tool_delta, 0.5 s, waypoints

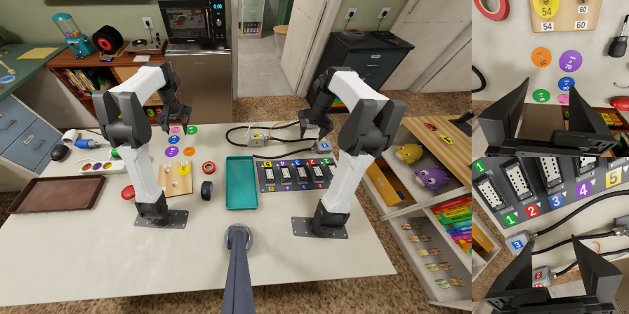R 327 508 468, -2 100 -3, -100 -1 9, 75. L -265 508 501, 0 100 1, -100 -1 5, 75. Camera 636, 0 81 58, 100 0 0

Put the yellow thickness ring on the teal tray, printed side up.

L521496502500500500500
